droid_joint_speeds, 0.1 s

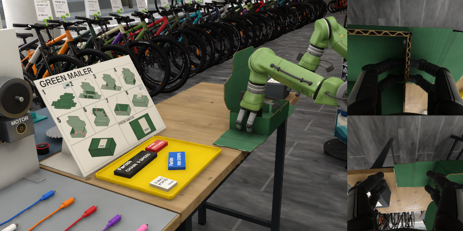R joints 5 -23 39 110 134 135 38, 447 -212 930, 34 4 -94, 1 100 4, 92, tips 18 -53 147, 18 54 147, -18 54 147, -18 -54 147. L joints -11 -5 40 72 137 120 59, 531 118 850, 17 -1 -98, 0 100 0, 0, tips 18 8 129, 18 -6 130, -18 -8 130, -18 7 130. Torso joints 738. Base. Camera 106 1263 1341, 50 -80 -34, -85 -52 -4

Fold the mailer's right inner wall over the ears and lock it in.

[0.84, 0.36, -0.13, -0.64, 0.41, 0.08, -0.75, 0.01, 0.000, -0.061, 0.004, 0.000, 0.051, 0.003, 0.000, 0.049, 0.004, 0.000, -0.049, 0.004, 0.00, 0.00, -0.01, 0.00, 0.01, -0.02, 0.01, 1.00, 0.000, 0.000, 0.000, 0.000, 0.000, 0.000, 0.000, 0.000, 0.000, 0.000, 0.000, 0.000, 0.005, 0.000, 0.000, 0.00]
